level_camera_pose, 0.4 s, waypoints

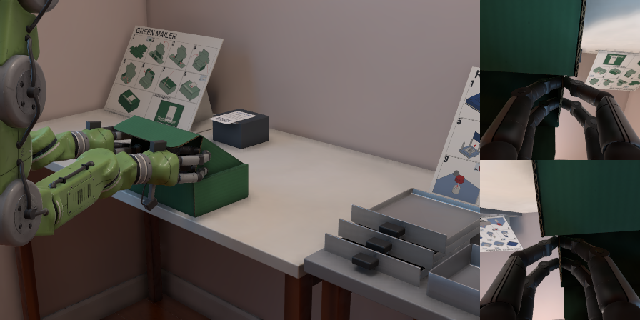R -85 479 1375, 72 15 68, -68 -5 73, 0, tips 18 -7 146, 18 5 145, -18 6 146, -18 -6 145. L -246 479 1534, 67 15 73, -74 5 67, 0, tips 19 9 145, 18 -3 144, -18 -6 146, -18 6 145. Base. Camera 1373, 0 33 95, 100 1 0
R479620594572515568432495573000t500500500i500500500m500500500r500500500 L439620634567515573426505567000t500500500i500500500m500500500r500500500 B500500500

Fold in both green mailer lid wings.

R478622594571512569431496572000t500518490i500477486m500475485r500522487 L439622633568513572427504568000t500483490i500521487m500525484r500477486
